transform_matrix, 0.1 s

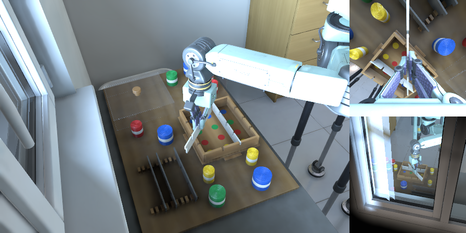R 687 -32 122, 3 3 -100, 67 -74 0, 3. Base. Camera 950 540 781, -22 -68 -70, -93 37 -7
matrix: 0.744 0.668 0.031 0.687 0.667 -0.744 0.030 -0.032 0.043 -0.002 -0.999 0.122; gripper: 0.003
base: 0.000 0.000 0.000

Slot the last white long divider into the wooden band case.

matrix: 0.503 0.864 0.020 0.668 0.863 -0.504 0.038 -0.046 0.043 -0.002 -0.999 0.123; gripper: 0.000
